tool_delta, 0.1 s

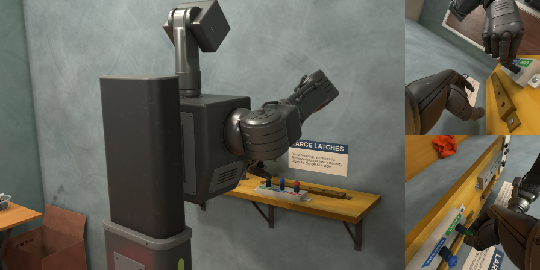R 203 449 1455, 79 57 22, -41 22 88, 1, tips 12 26 104, 13 49 106, 5 32 91, -8 33 51, -18 33 46. L 226 428 1563, 64 75 -15, -59 60 54, 25, tips 13 -13 104, 13 -65 106, 5 -36 63, -8 -33 55, -18 -33 50. Camera 504, -1 20 98, 100 3 0

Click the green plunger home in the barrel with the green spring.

R503500504500500500499t501513497i502488496m499506505r500500500l500500500 L500500500t500500500i500500500m500500500r500500500l500500500
